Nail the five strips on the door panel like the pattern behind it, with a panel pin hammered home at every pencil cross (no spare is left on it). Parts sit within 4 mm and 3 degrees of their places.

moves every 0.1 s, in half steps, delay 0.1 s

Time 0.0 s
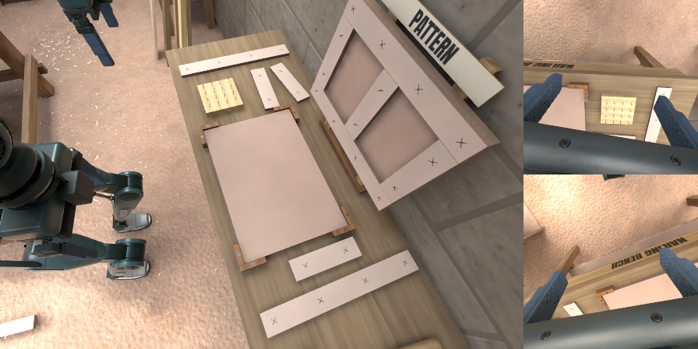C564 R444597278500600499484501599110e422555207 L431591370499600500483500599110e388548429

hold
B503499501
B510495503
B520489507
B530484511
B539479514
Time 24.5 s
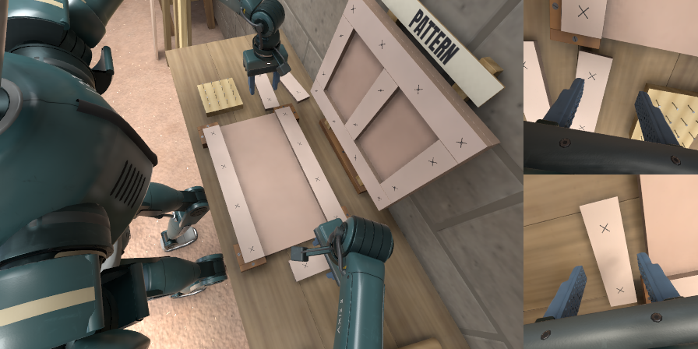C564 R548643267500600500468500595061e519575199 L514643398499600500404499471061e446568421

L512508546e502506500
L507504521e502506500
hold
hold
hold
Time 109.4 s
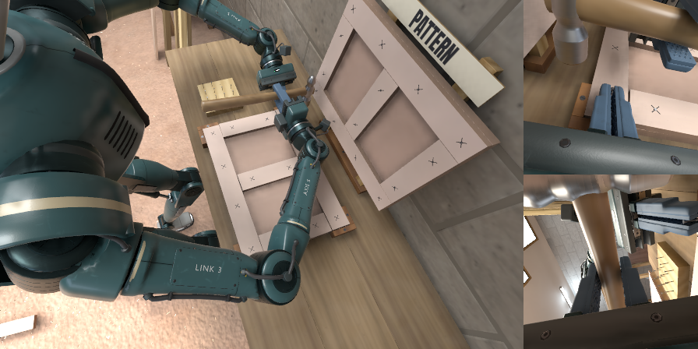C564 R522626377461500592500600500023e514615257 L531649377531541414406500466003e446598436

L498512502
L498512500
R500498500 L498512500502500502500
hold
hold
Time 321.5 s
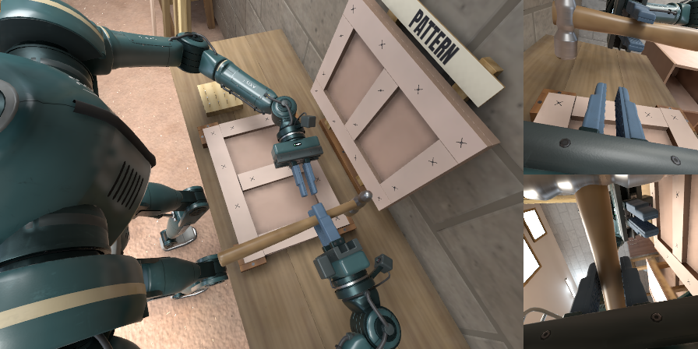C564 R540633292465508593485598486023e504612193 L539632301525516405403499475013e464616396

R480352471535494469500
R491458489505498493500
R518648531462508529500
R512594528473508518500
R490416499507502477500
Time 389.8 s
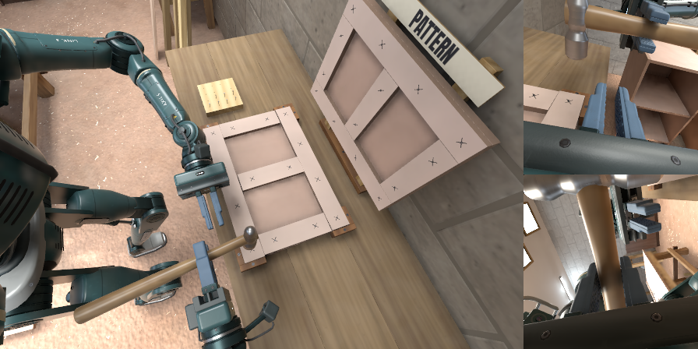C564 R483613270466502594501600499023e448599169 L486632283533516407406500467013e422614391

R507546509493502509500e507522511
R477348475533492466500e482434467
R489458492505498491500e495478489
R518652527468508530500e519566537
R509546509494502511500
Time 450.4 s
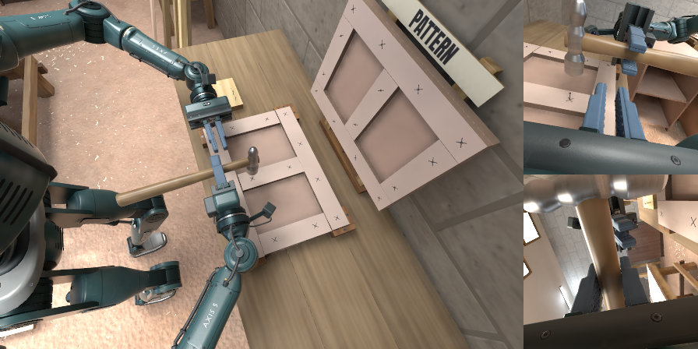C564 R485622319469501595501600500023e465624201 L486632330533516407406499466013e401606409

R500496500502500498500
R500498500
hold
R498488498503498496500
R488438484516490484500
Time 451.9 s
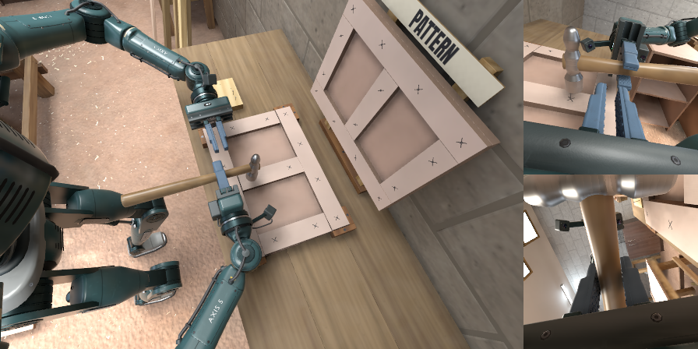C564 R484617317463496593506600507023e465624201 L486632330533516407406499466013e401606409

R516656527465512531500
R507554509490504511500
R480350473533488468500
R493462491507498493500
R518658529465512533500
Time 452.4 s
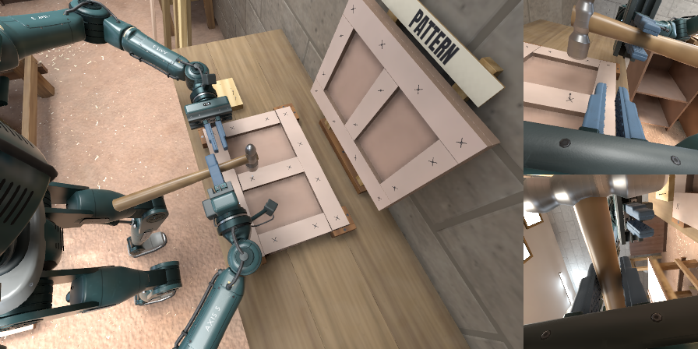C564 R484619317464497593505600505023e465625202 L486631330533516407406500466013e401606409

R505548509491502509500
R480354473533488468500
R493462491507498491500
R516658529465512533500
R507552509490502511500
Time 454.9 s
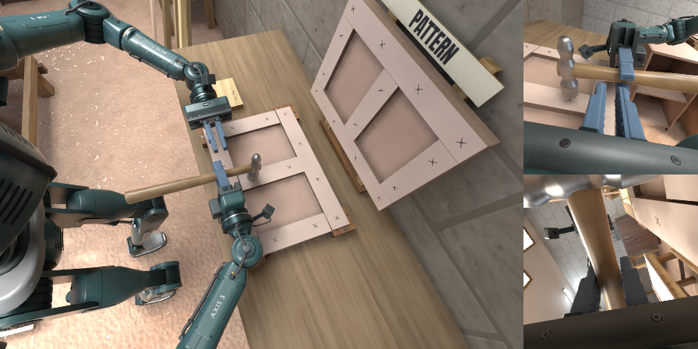C564 R485630321463503593492599493024e466626205 L486632330533516407406499466013e401606409

R491464489505498493500
R516652529462508529500
R507546511492502511500
R482354471537492469500
R493462489505498493500
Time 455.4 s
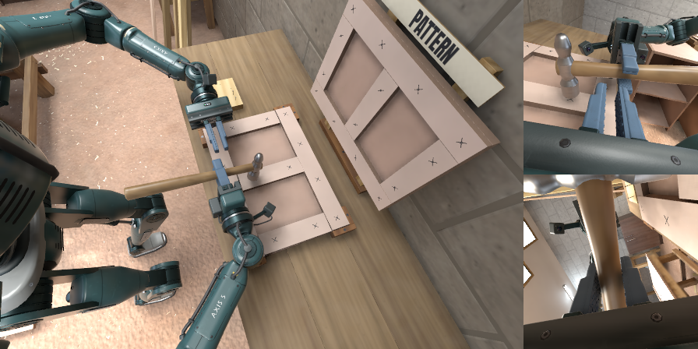C564 R483618318461498592499600502023e466623202 L486632330533516407406499466013e401606409

R516650529464508527500
R507548509492502511500
R482352469537492469500
R491464491505498491500
R516650531464508527500
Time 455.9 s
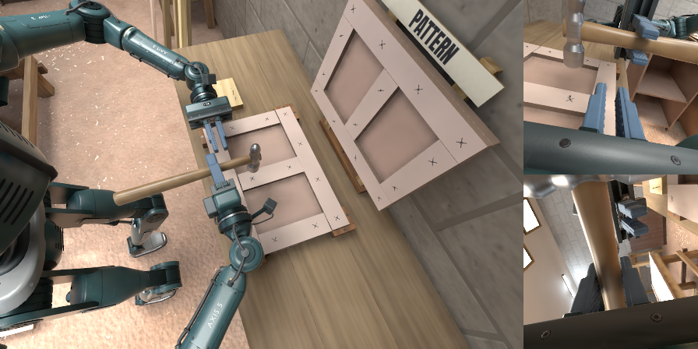C564 R484627319462504592495600494023e466623202 L486632330533516407406500466013e401606409

R507550511492502513500
R482354469536492471500e504476470
R491460489505498493500
R516646529464508527500
R505548509493502509500
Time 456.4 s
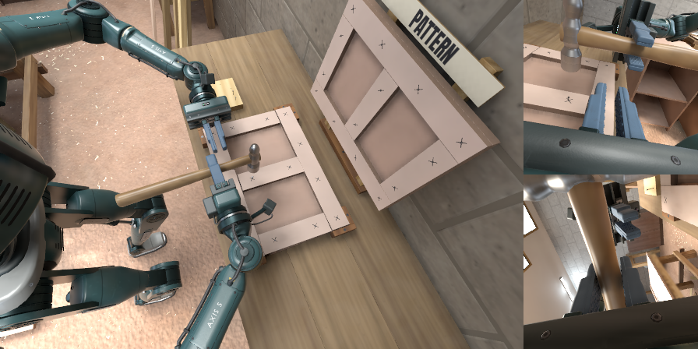C564 R485635321463506593488599489025e467625205 L486632330533516407406499466013e401606409

R480356469535492469500
R493462489505498493500
R516644529464508527500
R505546511493502509500
R482354471537492467500
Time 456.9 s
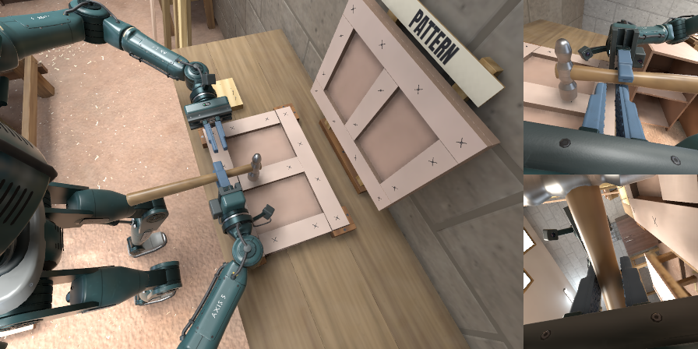C564 R485631321463504593491599493024e466625204 L487632330533516407406499466013e401606410

R491456489507498491500
R518646531462510529500
R514594528470508524500
R496418501504502488500
R490396488510498485500
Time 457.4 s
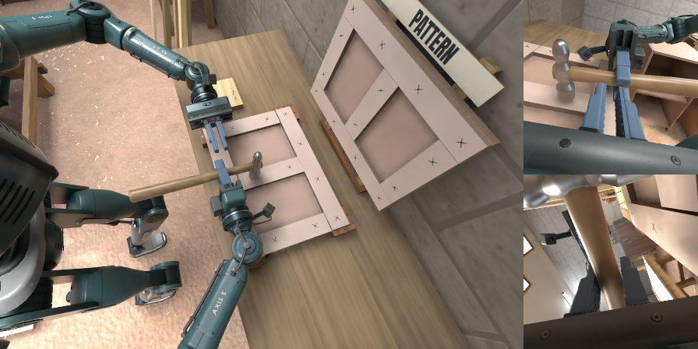C564 R485627321465508593491599489023e468622203 L486632330533516407406499466013e401606410

R497454495
R500494500
hold
R497490495505500497500
R491448475521492491500
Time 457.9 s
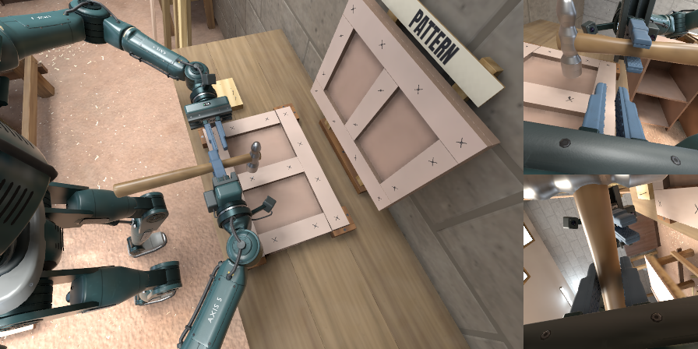C564 R484620320464506593495600492023e469620202 L486632330533516407406499466013e401606409

R487432462530488488500
R504570501490502511500
R518698541453514532500
R505548511491502507500
R485354466538490473500
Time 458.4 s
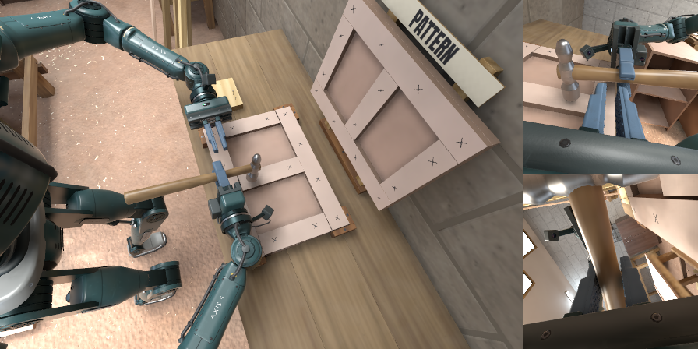C564 R485631320463504593489599491024e466624204 L486632330533516407406499466013e401606410

R494462487505498493500
R513652534460510523500
R504544513493502509500
R485350466538490475500
R494460487505498493500
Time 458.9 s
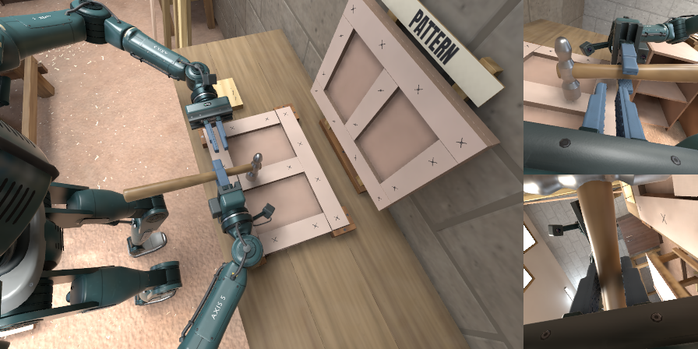C564 R483618317461499592495600499023e467622201 L486632330533516407406499466013e401606410

R513652534461510521500
R505546511493502509500
R483348463540490475500
R492462487505498493500
R513652534461510521500
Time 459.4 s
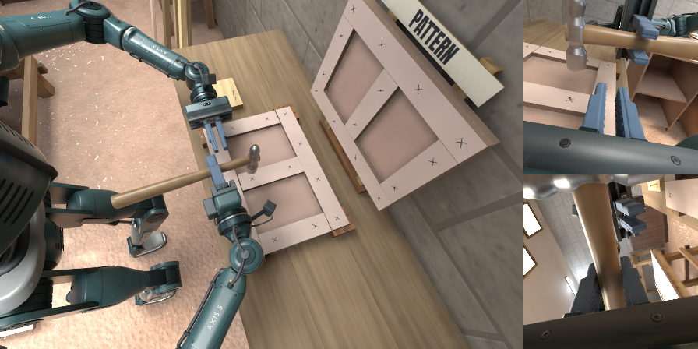C564 R483620317462502592496600496023e467622201 L486631330533516407406500466013e401606409

R506546513493502509500
R485348466540488475500
R492460487507498493500
R513652534461512521500
R505546511491502507500
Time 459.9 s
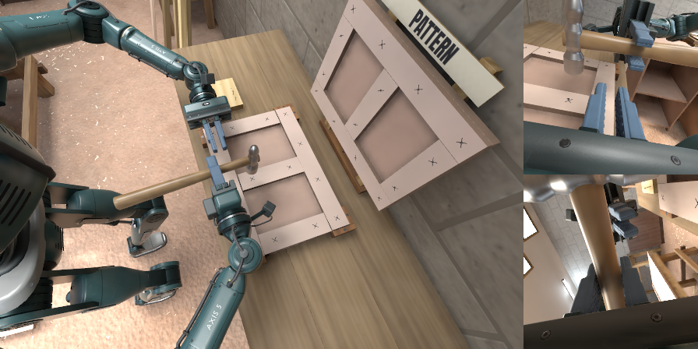C564 R485633320464508593487598487023e467624204 L486632330533517407406499466013e401606409

R485350464538488473500
R494462487507498493500
R513648534462512523500
R504548513491502509500
R485352466538488475500
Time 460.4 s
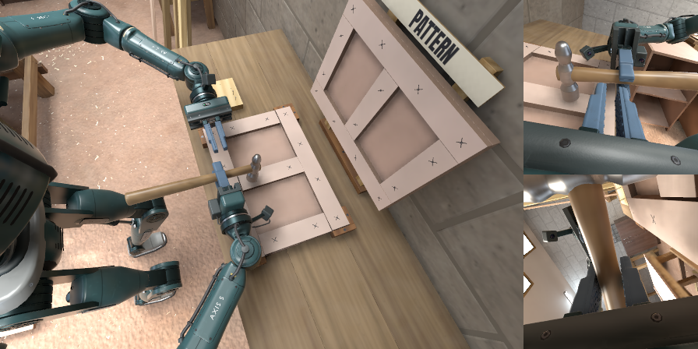C564 R485631320463505593489599490024e466625204 L487632330533516407406499466013e401606410

R494460487507498493500
R513654534461512521500
R505546511493502509500
R483352465538488475500
R492456487507498491500
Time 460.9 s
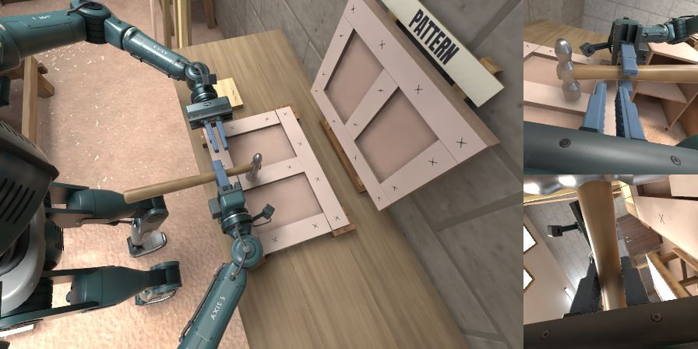C564 R483619317461499592495600499023e466623201 L486632330533516407406499466013e401606410

R513654536459512520500
R510592532472510514500
R492416499507502481500
R486394486511498481500
R495454495
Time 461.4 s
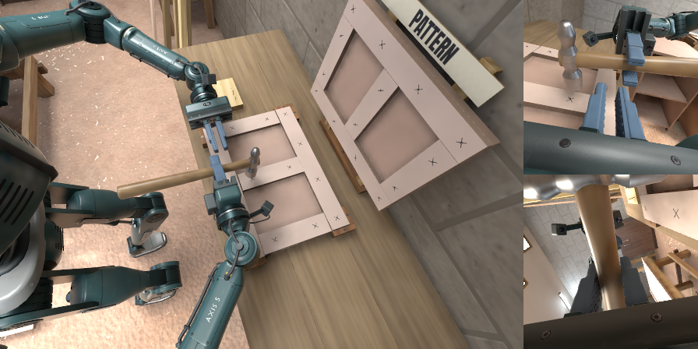C564 R483621320466509593497599489023e469619201 L486632330533516407406500466013e401606409

hold
R500500500502500498500
hold
R500498500
hold
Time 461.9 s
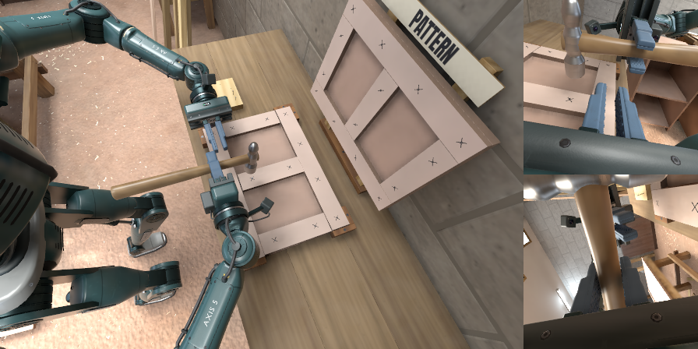C564 R483621320465508593497599490023e469620201 L486632330533516407406499466013e401606409

hold
R493448477521492495500
R491430462531486494500
R508568499492500515500
R522700542451512533500
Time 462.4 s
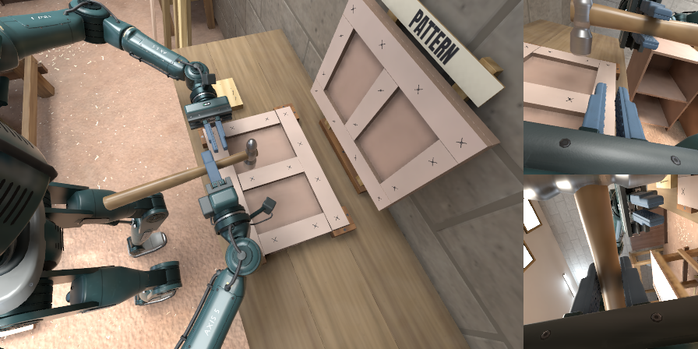C564 R483620317462502593494600496023e467622201 L486632330533517407406500466013e401606409

R504548513489502509500
R483350465538490473500
R494460487507498493500
R513652534460510523500
R505544511493502509500e501504506
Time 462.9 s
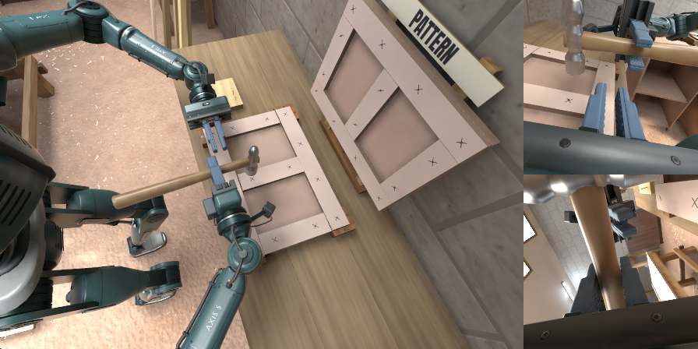C564 R485635321464509593486598485024e467624204 L486632330533516407406499466013e401606409

R483350465540490475500
R494460487507498493500
R513654534460510523500
R505548511491502509500
R483348465538490475500
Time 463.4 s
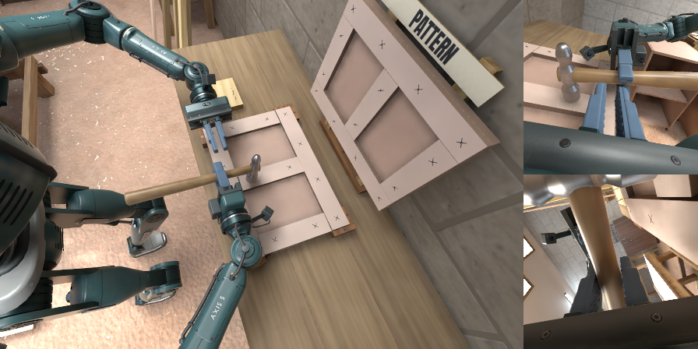C564 R485631320463506593488599489024e467623203 L487632330533516407406499466013e401606410

R494460487505498493500
R513652534461510521500
R506548513493502509500
R485346466540490475500
R494460487505498493500
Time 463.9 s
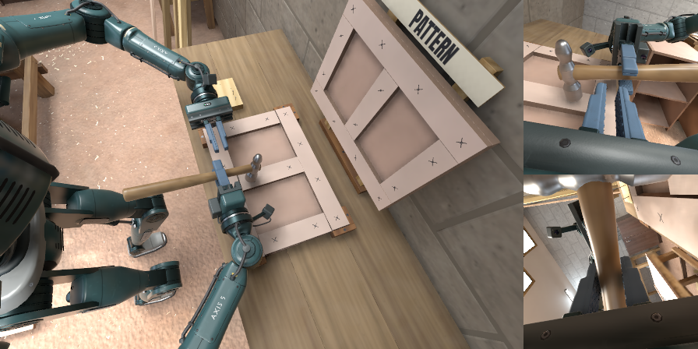C564 R483616316461499592496600499023e467621201 L486632330533516407406500466013e401606410

R512650532461510521500
R505546511493502509500
R485348466540490475500
R494460487507498493500
R513654534461510521500
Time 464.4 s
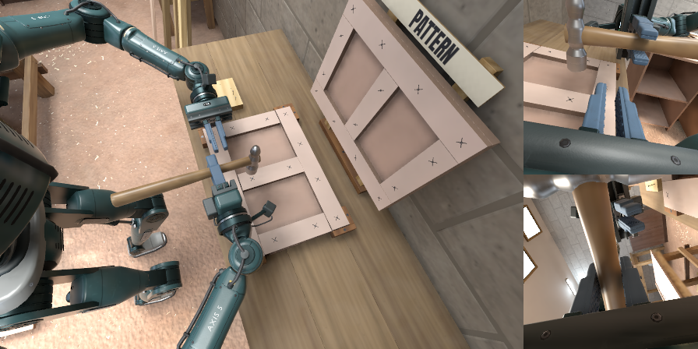C564 R483620317462503593495600495023e467621201 L486631330533516407406500466013e401606409

R505548511491502509500
R485346466538490475500
R494458487507498493500
R513652534463510521500
R505546511493502509500
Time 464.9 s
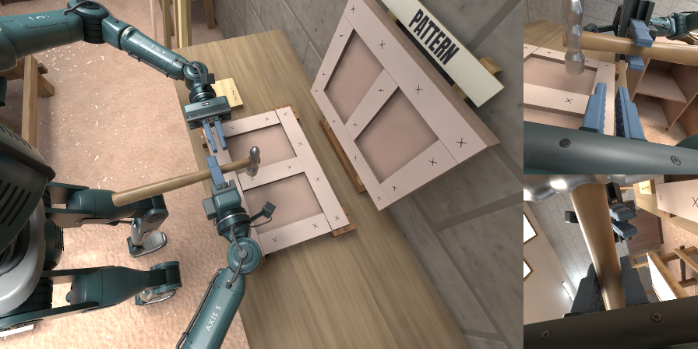C564 R485633320464509593486598485024e467623203 L486632330533517407406499466013e401606409

R483350465538488475500
R493464489505498493500
R513656534460510523500
R505548511491502509500
R485350466538490477500
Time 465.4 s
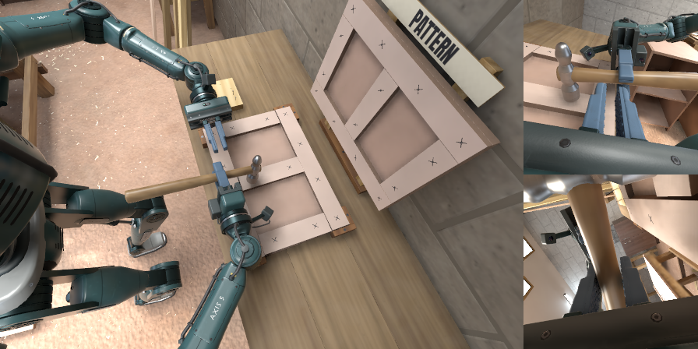C564 R484625318463503593490599492024e467623203 L486632330533516407406499466013e401606410

R493462489507498493500
R513654534461510521500
R505548511491502509500
R485350466540490475500
R492456487509498493500
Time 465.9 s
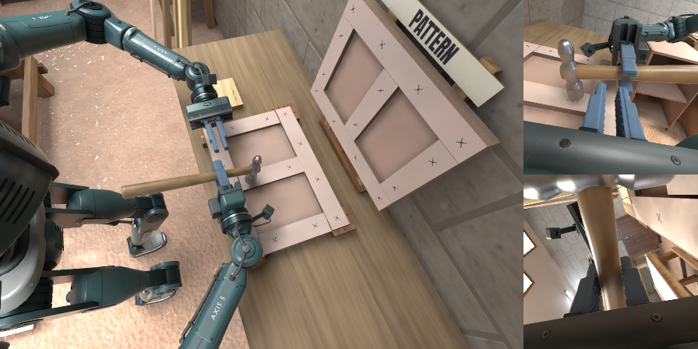C564 R483619317462500592493600498023e467622201 L486632330533516407406499466013e401606410

R513658536458512522500
R508594531470510510500
R490416497506502475500
R484390484513498478500
R493452493
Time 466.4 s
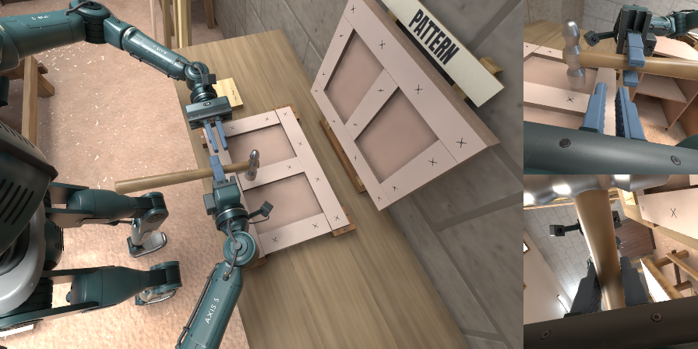C564 R483621320466511594497599488023e469618200 L486632330533516407406500466013e401606409

hold
hold
R501502506503500496500 L494500515508500503500
R504504513505500497500 L489502535517500506500
R504504515 L485502552525500508500e486444524
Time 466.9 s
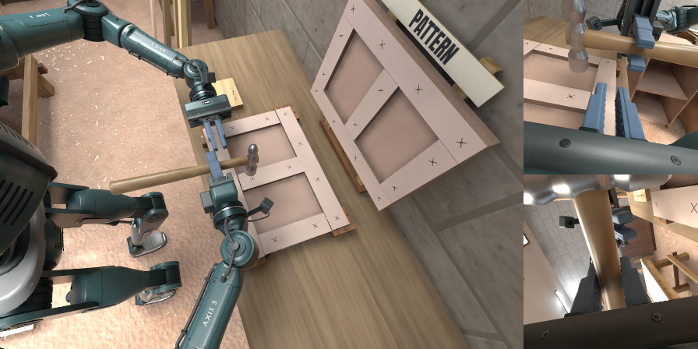C564 R483622321466508594498599490023e469620202 L485632334533523408406499466013e399602411

R504502515502498498500 L481504564531500510500
R504504517505498497500 L479504578535500511500
R504504517505500497500 L476506587535502511500
R505504519504500499500 L474506597529502510500
R507506521505500497500 L471508603521500509500
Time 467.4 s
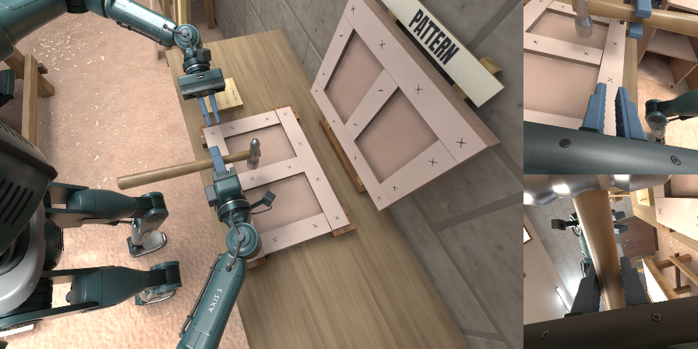C564 R485623325465506594498600493023e470622207 L479633355529551419406500467013e392588417

R507506525506500497500 L471510605
R507506523 L471512603
R505504519504500499500 L472514601496500499500
R506504517505500497500 L472518597494502499500e484502502
R504504515505500497500 L476538585e498506500
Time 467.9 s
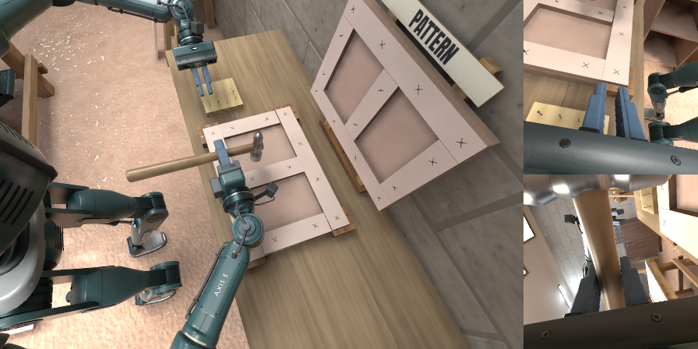C564 R486625331465502594500600498023e470626213 L471637383528553420406499467013e384588419

R504502513e504502513 L483558566496500497500
R505500511502500498500e504498513 L490562541
R503500510504500499500e502500514 L495550520
R501502506e501504510 L499528506
hold
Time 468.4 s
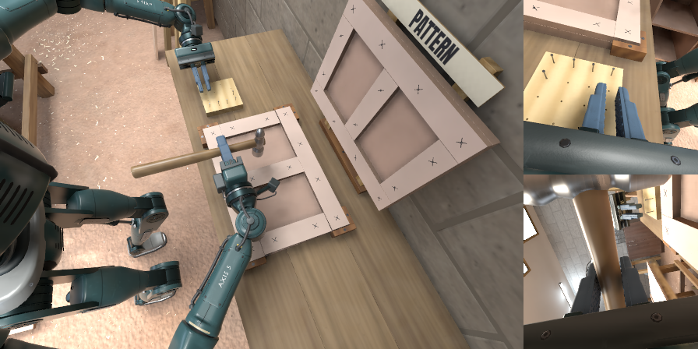C564 R487626334465500594500600500023e470626217 L468650394528551419406499467013e387592418

hold
hold
L504504482498500500500
L511508465496500499500
L514510460494500499500
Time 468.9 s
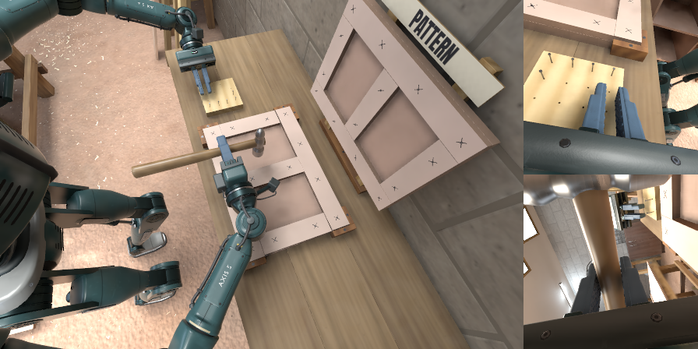C564 R487626334465500594500600500023e470627216 L469651390528550418406499467013e387593417

L512510461494500497500
L508508469
L507506479
hold
hold
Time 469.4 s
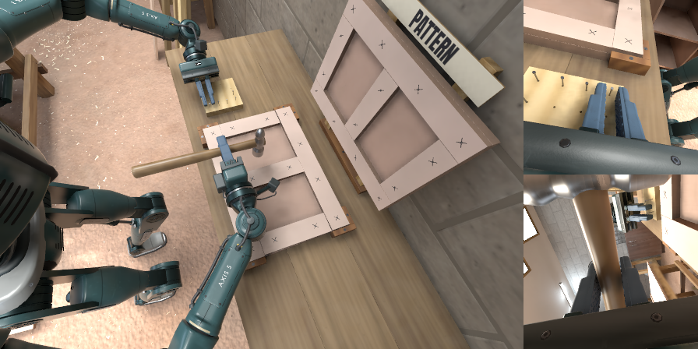C564 R487626334465500594500600500023e470627216 L472653383529548417406499467013e389595417

L500500500500500500487
hold
hold
hold
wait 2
L500480500500500500507
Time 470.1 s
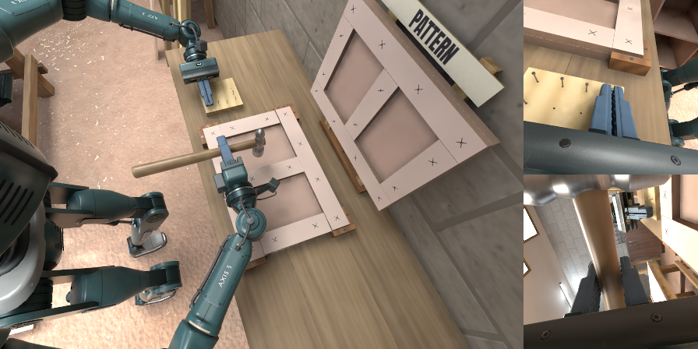C564 R487626334465500594500600500023e470627216 L472653383529548417406499467002e389595417

L501460496
L505450480
L510456459498500500500
L516472432
L521490410498500500507
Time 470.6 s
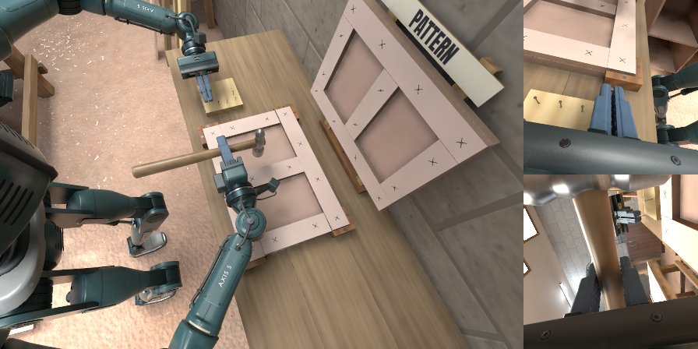C564 R487626334465500594500600500023e470627216 L474643375529547417406499467002e387592418

L524498400496500499500
L524500400e529504492
L522500398496500497500e538504489
L524498400
L523502406
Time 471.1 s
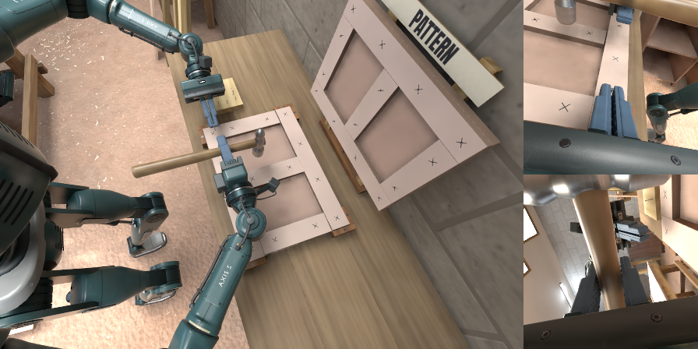C564 R487626334465500594500600500023e470626217 L480642350529545416406499467003e397594415

L524508413
L520514428498498500500
L517520448
L510522473
L503524490
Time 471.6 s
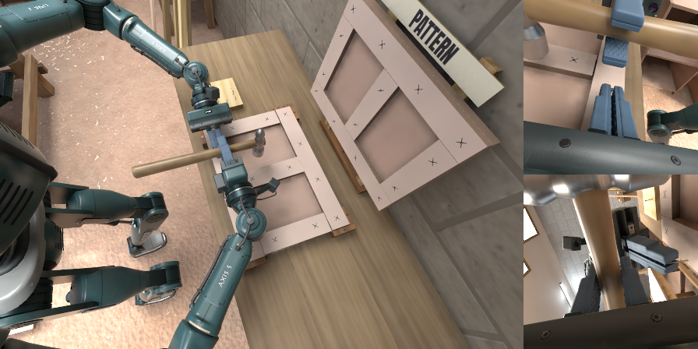C564 R487626334465500594500600500023e470626217 L486647331530544415406499466003e406598410

L500518500
L500510502
L498510502
hold
L498508500
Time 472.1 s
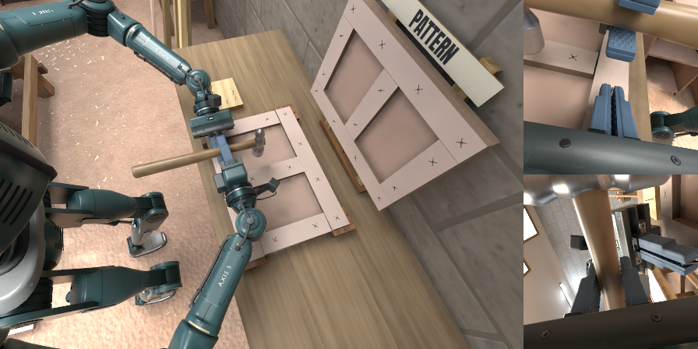C564 R487626334465500594500600500023e470626216 L486649330530543415406500466003e406600409

L500508500
hold
L498510502
L498512502
L498514502
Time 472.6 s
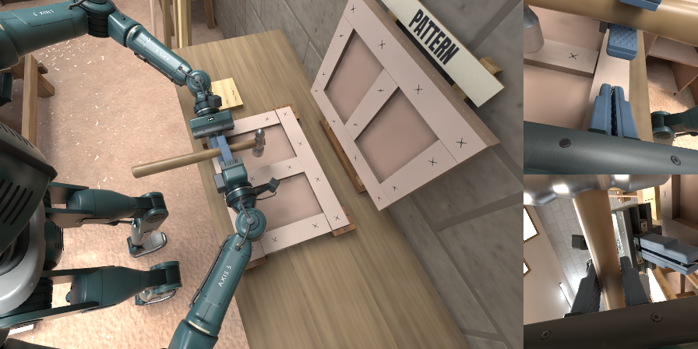C564 R487626334465500594500600500023e470626216 L486650331530543415406500466002e406601409

hold
hold
R494490499503498496500 L500506500504500503490
R461452490510494483500 L500506498513500506500
R426412482518490470500 L499506496523500507500
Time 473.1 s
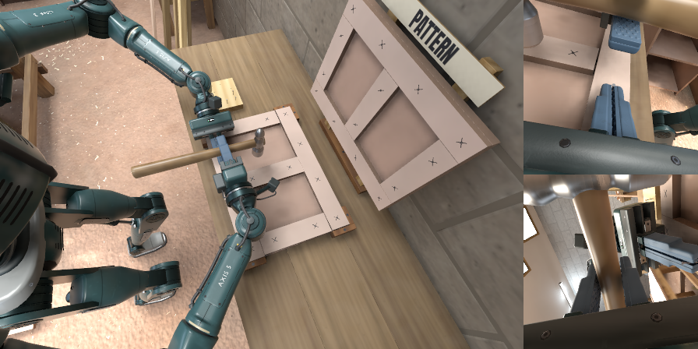C564 R486624334464499593502600501023e470626215 L486650331530545416406499466001e408599409

R407390475523488463500 L498506498519500507500
R411418475516490470500
R433576485479504507500
R461700490450518537500
R493550495490504511500
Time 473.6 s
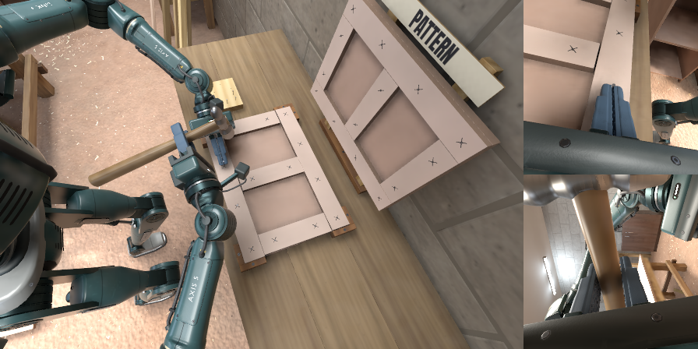C564 R465622329461505592513599500023e466625204 L486650330528554421406499466001e410594409

R514352502539484469500
R504458501508496487500
R487648494464514527500
R497544495493504509500
R514356502536486471500
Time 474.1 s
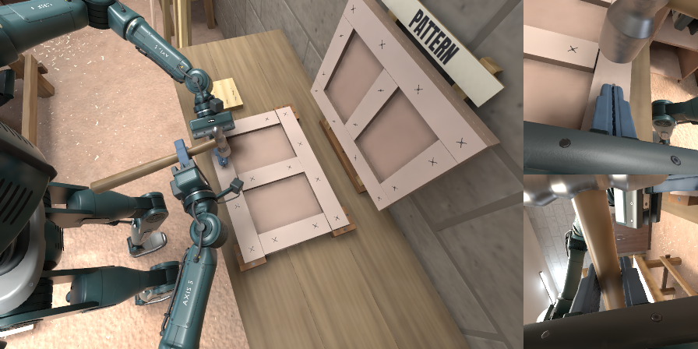C564 R464632328463509592507600493023e466626205 L486650330528554421406499466001e410594409

R504460501508496489500
R487652494464514529500
R497550495492504511500
R514354502537486469500
R504458503508496487500
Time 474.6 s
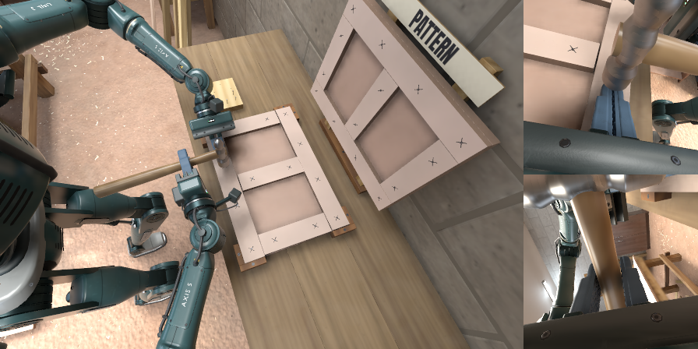C564 R466621328461502592514599503023e468624206 L486650330528554421406499466001e410594409

R485652494464514529500
R495548495492504511500
R514354504537486469500
R505454505510496489500
R487640494465516531500
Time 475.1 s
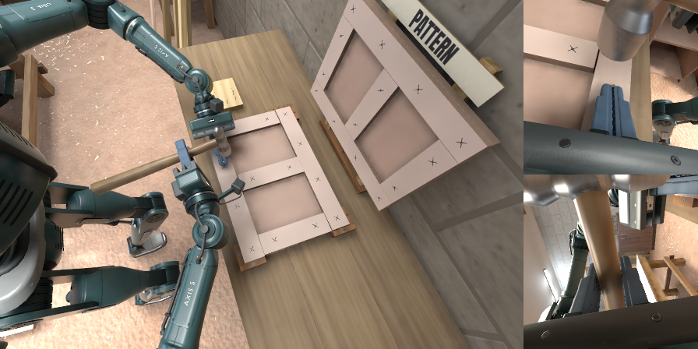C564 R467613329458499591521597510023e468624207 L486650330528554421406499466001e410594409

R488576486479516537500
R512404490514504512500
R567408513518498501500
R618512539504498501500
R625562548495500503500
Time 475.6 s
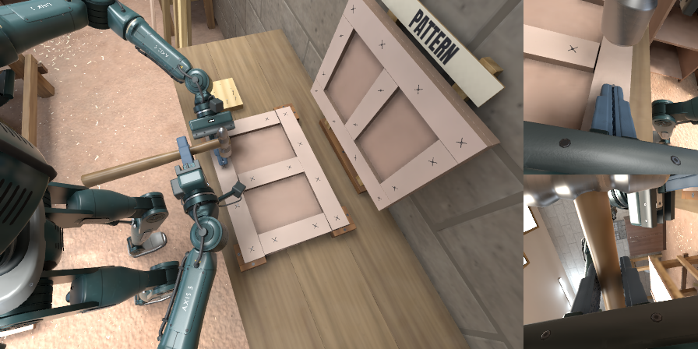C564 R474619329464499593502600502023e468626210 L486650330528554421406500466001e410594409

R573538528496502501500
R521510509
hold
hold
R459458490508494483500
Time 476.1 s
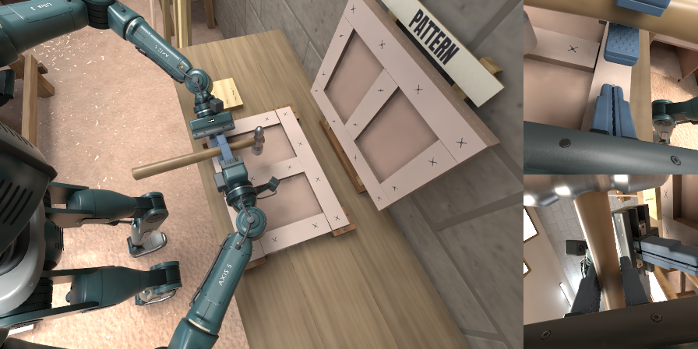C564 R487626335464500593500600500023e470627217 L486650330528554421406499466001e410594409

R418414480517490468500
R400392476519490462500
R408428477512492471500
R434580479477504507500
R464700481450516537500
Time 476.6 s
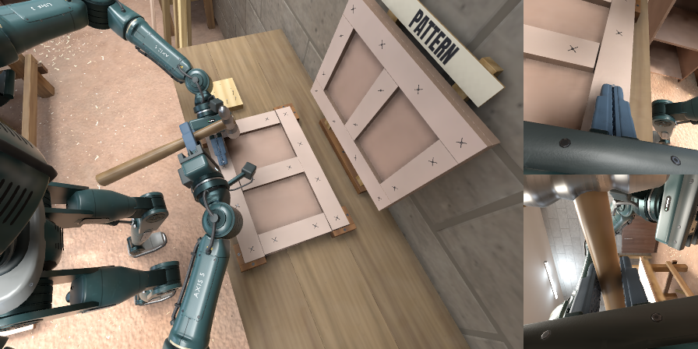C564 R467610330459501591522597509023e469622206 L486650330528554421406499466001e410594409

R495552493490504511500
R511354508537486469500
R503452505510494487500
R489646490466514529500
R493578481483514536500
